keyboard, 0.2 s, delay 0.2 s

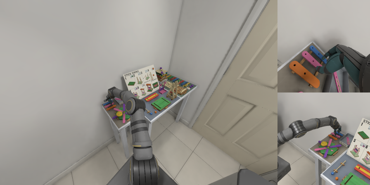R -279 621 661, 0 100 0, -63 0 78, 17, tips 13 19 104, 12 60 105, 6 37 63. Base. Camera 1440, 0 60 80, 100 0 0

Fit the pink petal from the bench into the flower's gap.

> f9 s1
